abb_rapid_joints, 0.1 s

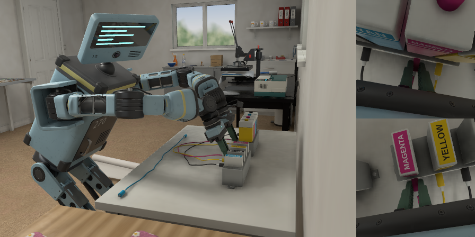R joints 128 14 -102 71 -104 68 -118, 693 -72 49, 43 0 -90, 0 -100 0, 12. L joints 133 22 -109 78 -100 63 -119, 689 128 49, 43 0 -90, 0 -100 0, 12. Torso joints 321. Camera 928 -1283 493, -33 91 -24, 94 33 -3
T_ROB_R: MoveAbsJ [128.3,14.4,-102.5,71.4,-103.9,68.0,-118.2], vmax, fine, tool0;
T_ROB_R: g_MoveTo 11.6;
T_ROB_L: MoveAbsJ [132.6,21.9,-109.0,77.8,-100.3,63.4,-119.2], vmax, fine, tool0;
T_ROB_L: g_MoveTo 11.9;
Set_torso [320.6];

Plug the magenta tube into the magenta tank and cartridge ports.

T_ROB_R: MoveAbsJ [128.4,14.6,-102.5,71.9,-104.0,68.0,-117.9], vmax, fine, tool0;
T_ROB_R: g_MoveTo 25.6;
T_ROB_L: MoveAbsJ [132.8,22.0,-108.9,78.2,-100.3,63.5,-118.9], vmax, fine, tool0;
T_ROB_L: g_MoveTo 25.8;
